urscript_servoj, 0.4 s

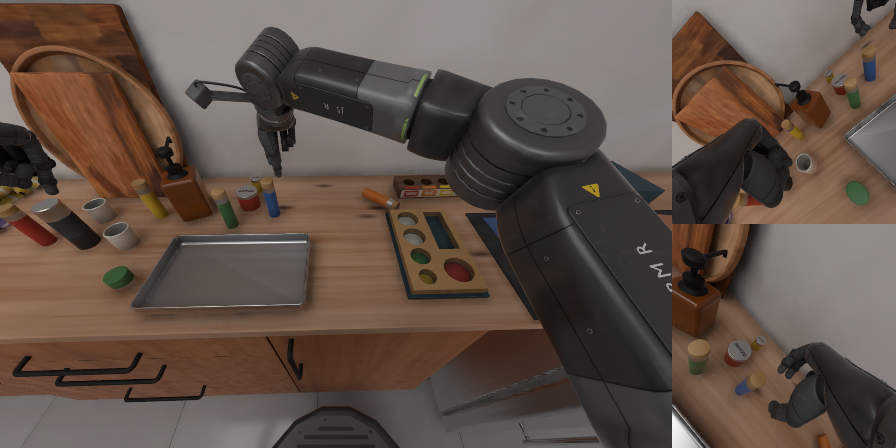R joints 118 -6 -94 57 -96 70 -132, 599 138 151, -1 0 -100, 95 31 -1, 42, tips 15 18 124, 24 75 125, 6 75 125, -10 40 66, -22 39 59. L joints 102 83 -59 97 89 -89 9, 448 479 193, -1 0 -100, -100 9 1, 0, tips 21 -44 80, 17 -48 125, 6 -44 75, -10 -40 66, -22 -39 60. Torso joints 207. Base. Head 0 37. Camera 145 3 412, 71 0 -70, 0 -100 0
servoj([2.0534, -0.0970, -1.6374, 0.9980, -1.6800, 1.2242, -2.2980]) # right
rq_move(145) # right
set_thumb([0.015, 0.018, 0.124]) # right
set_index([0.024, 0.075, 0.125]) # right
set_middle([0.006, 0.075, 0.125]) # right
set_ring([-0.010, 0.040, 0.066]) # right
set_little([-0.022, 0.039, 0.059]) # right
servoj([1.7802, 1.4485, -1.0236, 1.6871, 1.5537, -1.5578, 0.1487]) # left
rq_move(255) # left
set_thumb([0.021, -0.044, 0.080]) # left
set_index([0.017, -0.048, 0.125]) # left
set_middle([0.006, -0.044, 0.075]) # left
set_ring([-0.010, -0.040, 0.066]) # left
set_little([-0.022, -0.039, 0.060]) # left
set_torso([0.207])
set_base([0.000, 0.000, 0.0000])
set_head([0.0000, 0.6498])

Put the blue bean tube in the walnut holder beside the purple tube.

servoj([2.0153, -0.1863, -1.6520, 0.9140, -1.7001, 1.1853, -2.3107]) # right
rq_move(146) # right
set_middle([0.006, 0.074, 0.125]) # right
set_little([-0.021, 0.039, 0.058]) # right
servoj([1.7809, 1.4476, -1.0234, 1.6882, 1.5534, -1.5588, 0.1506]) # left
set_index([0.018, -0.047, 0.124]) # left
set_little([-0.023, -0.038, 0.060]) # left
set_base([0.000, 0.000, -0.0005])
